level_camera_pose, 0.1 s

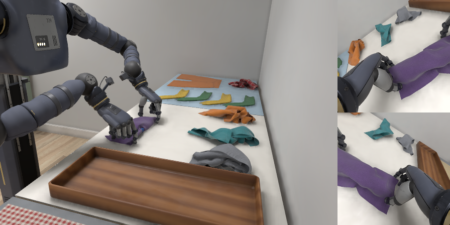R -142 385 783, 6 98 16, 93 0 -37, 47, tips 15 4 124, 15 89 125, 6 43 74, -10 40 66, -21 39 59. L -66 384 970, -6 98 -16, -93 0 37, 39, tips 15 -9 125, 16 -81 126, 6 -44 73, -10 -40 65, -21 -40 58. Base. Camera 401, 1 34 94, 100 -4 0
R464596446506598516593500463047t500500500i500500500m500500500r500500500l500500500 L483596492494598484407500537039t500500500i500500500m500500500r500500500l500500500 B500500500

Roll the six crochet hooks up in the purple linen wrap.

R464596446506598516593500463048t500498500i500501500 L483596493494598484407500537035t500495499i500507499m500500499r500500499l500500499
